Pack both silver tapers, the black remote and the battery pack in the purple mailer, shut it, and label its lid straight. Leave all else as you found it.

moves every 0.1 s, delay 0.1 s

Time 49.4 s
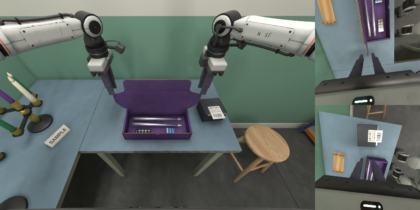C550 R551600356500600500500500400032e595527295 L450600356500600500500500400031e406526295 E500550

R500526500 L500527501e502510502
R500523500 L500523501e503506502
R500514500 L500513500e501505501
hold
hold
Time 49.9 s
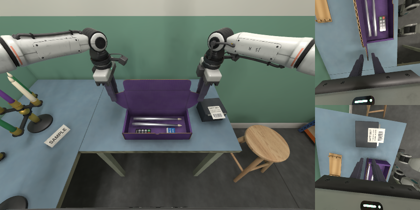C550 R551612356500600500500500400032e595532295 L450612356500600500500500400031e407531295 E500550

R500500500500500500468 L500500500500500500469
hold
hold
hold
R500500500
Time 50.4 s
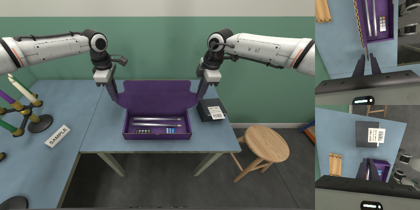C550 R551612356500600500500500400003e595532296 L450612356500600500500500400009e407531296 E500550

hold
hold
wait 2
R499500495500511500500 L501500495500489500500
R498500491500522500500 L502500490500478500500
R497500489500526500500 L504500489500474500500
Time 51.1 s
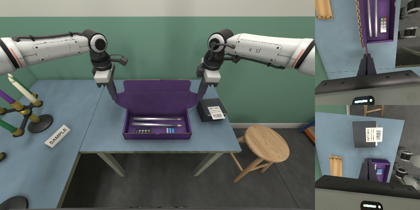C550 R551612354500600500488500401002e595532295 L450612354500600500512500401002e406531295 E500550

R496500489500527500500 L505500489500474500500e495496497
R494500489500527500500 L506500489500474500500e497494498
R493500490500526500500e501495499 L507500489500473500500e497496498
R492500490500526500500 L508500490500473500500e499496499
R491500491500526500500 L508500491500474499500
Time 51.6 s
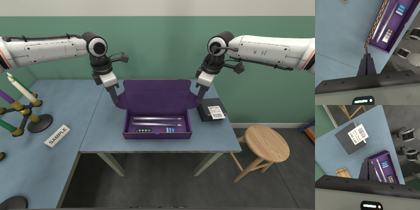C550 R549612349500600501442501418002e598530294 L452612348500600501559501419002e403529293 E500550

R491500491500526500500 L509500491500474499500
R490501491501526501500 L510500491501474499500
R490501491502526501500 L511501492502474499500
R489502492503526501500 L511501492503474499500
R489502493504526502500 L511502492504475498500e499495499
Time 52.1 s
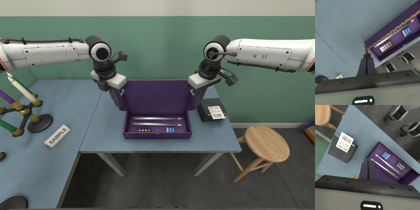C550 R544612344500600504410502457002e599529293 L457612344500600504590502457002e402528293 E500550

R489503492505525502500 L511503492505475498500
R489504491507524503500 L512504492508476497500
R490506491510523503500 L510506491511477496500
R493510489515518503500 L507510489515482497500
R496514487520513503500e511503493 L505514487520488497500
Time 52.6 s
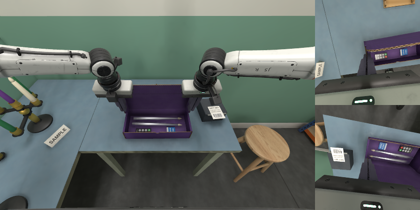C550 R538614339500598521400500501002e601528292 L462614339500598521600500502002e400526291 E500550

R498518485522507502500 L502518485523493498500
R500520486523502500500 L500520486523498499500
R501520489524500500500 L499521489524500500500
R500519491522500500500 L499519490522500500500
R500511495513500500500 L500512494513500500500e504520502
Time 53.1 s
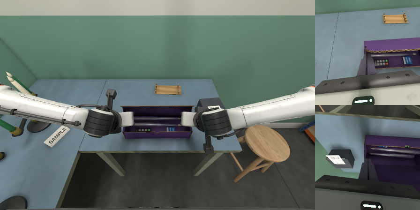C550 R538624332500579562400495507002e606537289 L464624332500579562600495507002e396535289 E500550

R500503499 Le504504502
L500501501500500500500
hold
hold
R500499501501501500520
hold
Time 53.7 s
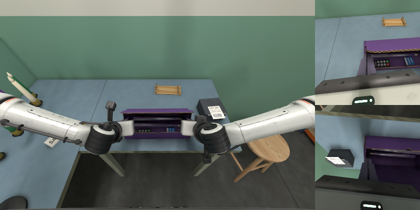C550 R537626331500574567400494506002e605543289 L464626331500574567600494507002e397541290 E500550

R500499501500500500500
hold
R501499497
R505488487499500501500
R510477477496501502496e518481489
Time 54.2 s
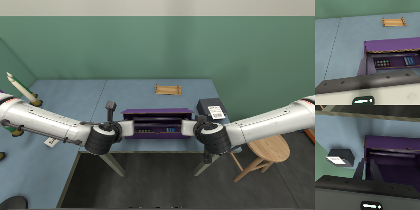C550 R538625330500574567400494506022e605543289 L464626331500574567600494507002e398541290 E500550

R515477474486501505500
R516483475476501509491
R503486478472500512500
R487486482472500513488
R478486485471501512500
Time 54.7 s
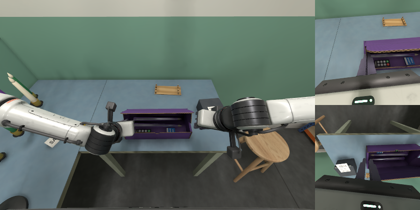C550 R542615317487592537402482511010e619530276 L463627331499574567600495507002e397541290 E500550

R474485486471501512500
R472485486471501513500
R472485486471501513497
R470485489471501512500
R469485491471500512495
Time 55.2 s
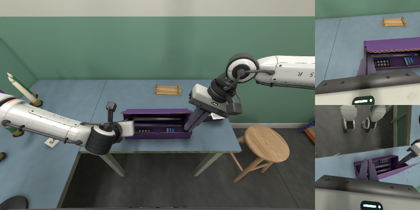C550 R528606310465593486408470527004e615527281 L463627331500574567600495507002e398541290 E500550

R467486494472500513500
R467486498472501513500
R467486501472502512500
R467487503472502512500
R468488506474501512500
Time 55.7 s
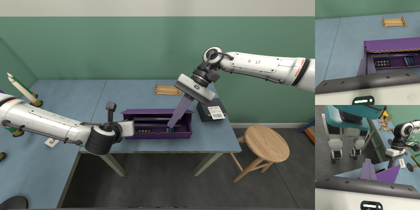C550 R510598308446562443416469545000e599539293 L463627331499574567600495507002e398541290 E500550

R472490511478501510500
R481496517485501506500
R490504520493501503500
R496511511502500501500
R500515500508499499500
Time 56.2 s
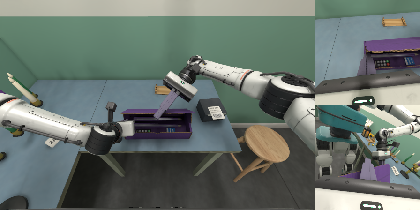C550 R499596315439535429421472554000e575552300 L464627331500574567600495507002e398541290 E500550

R502517496510499499500
R502520496512499498500
R502523498513499497500
R502523500513499498500
R502518503509500498500
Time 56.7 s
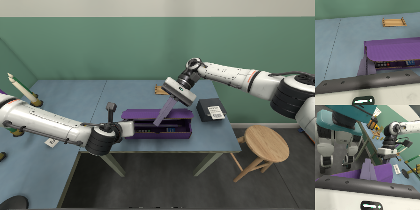C550 R499604312443550435418464544000e581551299 L463627332499573568600495507002e398542290 E500550

hold
hold
hold
R501499505493502500500 L501499499
R501494506486502501500 L501499499499500499520
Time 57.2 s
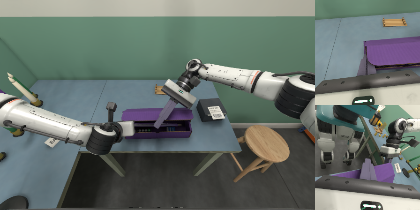C550 R499606312443552436418463543000e583550299 L463627332499573568600495507002e398542290 E500550

R501492506484503501500
R501492506485503501500 L501500499500501499500
R501496504490502500500
L500498498
L497488490
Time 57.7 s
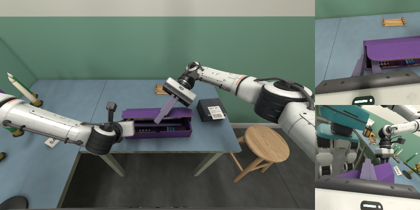C550 R499602313440534427420473553000e573556299 L464627331500574568600494507022e398542290 E500550

L492479482
L479480486498503498500
L468486497496507496500e446484452
Re502500500 L471489515494510494500e452484448
L483489533494511493500e472481464
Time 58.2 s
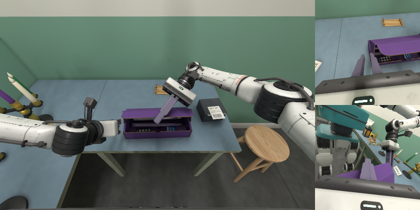C550 R499602314440534428420473553000e573555299 L454618326508577564600490500022e383536278 E500550

L499487545495510494500e495480492
L513487546495509494515e511480513
R501505500 L527493539493511493500e518486522
R501508497501500499500 L535500530492514491536e521498524
R501510496502501499500 L541505520491517489500e519512522
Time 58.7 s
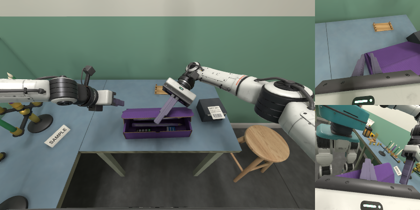C550 R499602313440534428420473553000e573555299 L459612348530581550595476481022e381526275 E500550

R501509497502501500500 L543509510490518489500e516528519
R502509497 L546513505490519488529e519537519
R502510496502500499500 L548516503490519488500e527541521
R502509497 L549515504491517489518e534536522
Re502498500 L546514504494512492500e537530520
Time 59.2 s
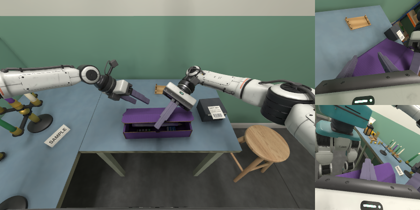C550 R499606310440536429420471552000e577556298 L484618354560578519577451459089e393540287 E500550

L541514505497508495513e535523516
L536515504498505497500
R501503502 L529516503498503498500
L519516500
L509513499
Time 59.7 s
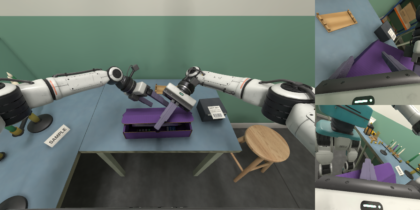C550 R499606310440536429420471552000e577556298 L504626355568573506567442453110e412553295 E500550

L503507500
hold
hold
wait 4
L499501501
hold
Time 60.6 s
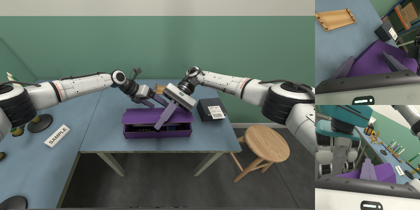C550 R499606310440536429420471552000e577556299 L505629355568573507567442453110e414555296 E500550

L500500501
hold
R501502502501501500500
R502505502507500500500 L500502500
R502508503514499499500 L500504499500499500500
R503510504517499499500 L500505499
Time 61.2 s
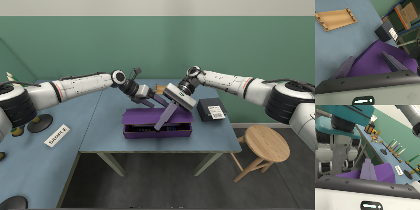C550 R499607310441541431420467550000e579555298 L505629355568573507567442453110e415556296 E500550

R503510504518499499500 L500505499
R503512504518499499500 L500504500
R503514505517499499500
R503517506516499498500
R503519508516498496500 L500503499
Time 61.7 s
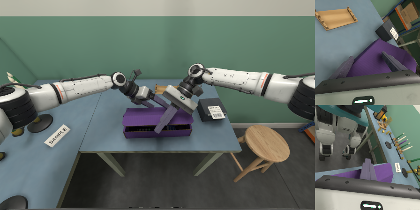C550 R500612310443561445418454534000e589549297 L505630355568573508567443453110e414556296 E500550

R503520509515498495500 L501504498
R503519510513498495500 L501505497
R503519513513498495500
R503518514513499495500 L501506496
R503517515513499495500 L501507495499500500500
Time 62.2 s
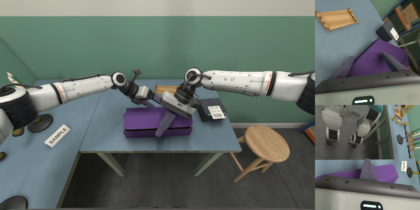C550 R501621311452577459412455518000e591546297 L505630356568573508567443453110e415557296 E500550

R503516516513499494500e494489504 L501508495
R503515517513499493500e493487504 L501509495
R503514517514499493500e493487504
R504512518515499492500 L500510494
R504510518514499491500 L500510494
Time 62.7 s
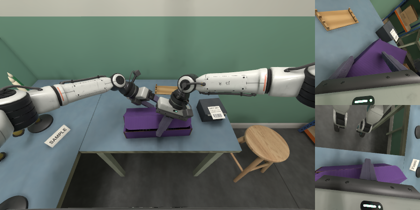C550 R501630316463590477407463505000e588541298 L505631356569572509567441455110e414558295 E500550

R503505514510500494500
R502501509
hold
hold
R503498508505500499500
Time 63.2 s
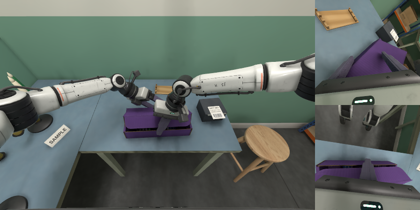C550 R502633319470594486405470500000e584537300 L505631356569571509567441455110e414558295 E500550

R504498510508500498500
R504498511509500497500
R505498511509500497500 L500509494
R504497509506500499500 L500511493501504503500
R502497507 L500513492503505503500
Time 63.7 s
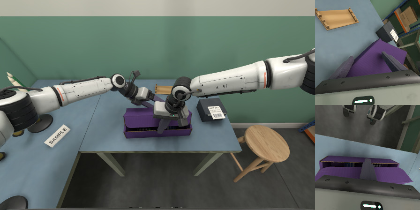C550 R503633321474597497403474495000e583533300 L505631356570571509567441455110e414558295 E500550

L500515491503506504500
L500517490503507504500
L500518489504507504500
L499517489504507505500
L499513492
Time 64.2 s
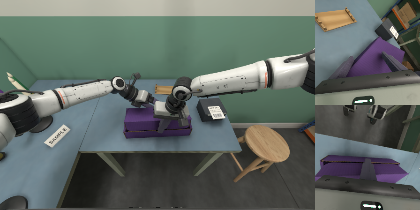C550 R503633322474597497404474495000e583533300 L505634355570571509564444447110e414560294 E500550

hold
hold
hold
R509490496503497499500 L500511494501503502500
R520483488506493497500 L500514493503504502500
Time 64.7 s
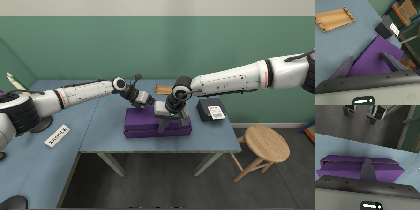C550 R504632321474597497404474494000e584533300 L505635354569572508563446444110e415560294 E500550

R530483487509487493500 L500514493503504502500
R537487493511481491500 L500514494
R539490499511478490500e515478490 L500514495501502502500
R539492502511478489513 L500514495
R539493504512478489500 L500514496500501501500
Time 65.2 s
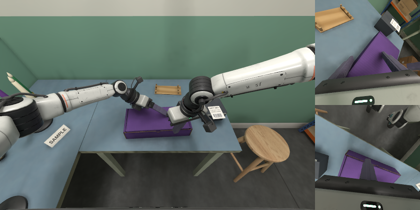C550 R522624318487599510408492460000e593521295 L505639353568573508561449439110e415562293 E500550

R539494505512478489527e524495486 L500512496500501501500
R538494508512478489500e529505484 L499512496
R537495510512478489540e531513482 L499509497
R536496513512478489500e531516480 L499496498e497489503
R535498516512478489540e530515477 L499480499501501503495e492480505
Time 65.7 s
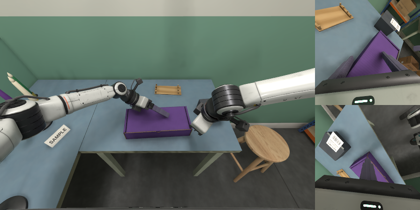C550 R543621322499595531435523428000e607520287 L505640353569572507560448439110e416564293 E500550

R535498515512478489540e532518472 L499465503502502502500e491475506
R535498512512478489526e533521467 L498463505503505503476
R536499511512478490500e533519460 L497473507506511506500
R536500511512478490500e530518456 L495485509509516509466
R536502512512478489500 L494494509509518510500
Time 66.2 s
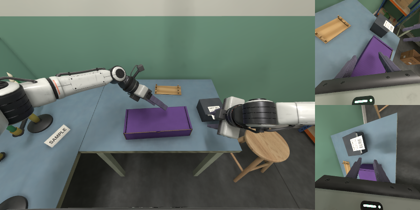C550 R563619329499585552476550417046e625530269 L504625355564577504556458429076e414553296 E500550

R536504513512479490500 L493498509510519510477
R530509516509485493500 L493498510510519510500
R522513516505491495500 L492499510510519511478
R512509511 L492499510510519511500
L492500510510518511477
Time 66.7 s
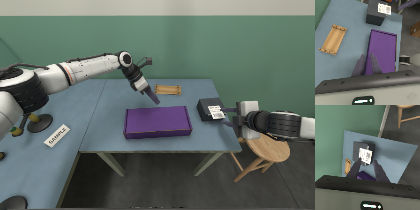C550 R579623337494577564508564424046e634534252 L500623360548588499531482406022e424548300 E500550

Re503510494 L493498511510518510500e520489504
L493499510510518510500
L496499506506511506500
L499500502502503502500
hold
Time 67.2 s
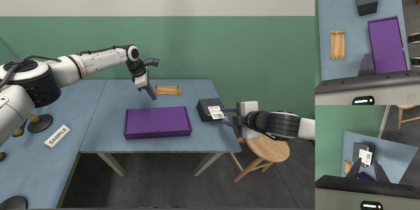C550 R579624337494577564508564424046e634538251 L497623365534594501505500400000e433544302 E500550

hold
hold
hold
R499509506
R499517512
R498518514 L500501500
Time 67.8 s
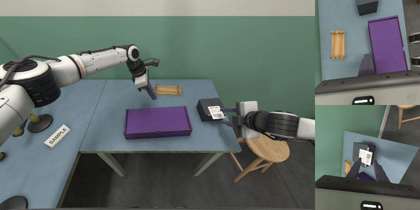C550 R579625338494577564508564424046e634538252 L497623365534594502505500400000e433544302 E500550

R498514512
R499508507
hold
hold
R500499500500500500460
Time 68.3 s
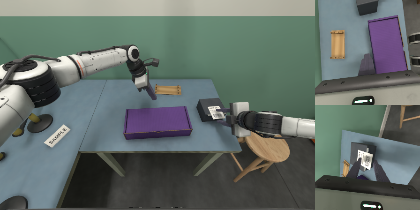C550 R578632343494577564508564424046e631541258 L497623365534594502505500400000e433544302 E500550

R500500500500500500460
R500500500500500500460
hold
R500500500500500500470
R500500501
hold
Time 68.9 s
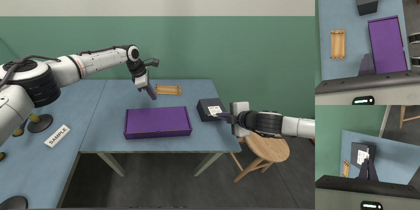C550 R579631343494577564508564424004e631541258 L497623365534594502505500400000e433544302 E500550

hold
hold
hold
hold
hold
